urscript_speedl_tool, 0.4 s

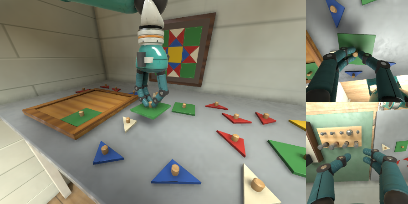R 606 -87 -86, 0 100 -1, -90 0 44, 28, tips 0 -23 145, 12 22 147, -12 22 147. L -4 124 278, 0 100 1, 78 0 -63, 4, tips 0 10 145, 12 -12 147, -12 -10 147. Base. Camera 209, 0 41 91, 100 0 0

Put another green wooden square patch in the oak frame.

speedl(in_tool([0.000, 0.000, 0.000, 0.00, 0.00, 0.00]), a=5) # right
rq_move(197) # right
set_thumb([0.000, 0.000, 0.000]) # right
set_index([0.000, 0.000, 0.000]) # right
set_middle([0.000, 0.000, 0.000]) # right
speedl(in_tool([-0.116, -0.248, -0.002, 0.01, 0.00, -0.18]), a=5) # left
rq_move(255) # left
set_thumb([0.000, 0.000, 0.000]) # left
set_index([0.000, 0.000, 0.000]) # left
set_middle([0.000, 0.000, 0.000]) # left
set_base([0.000, 0.000, 0.000])
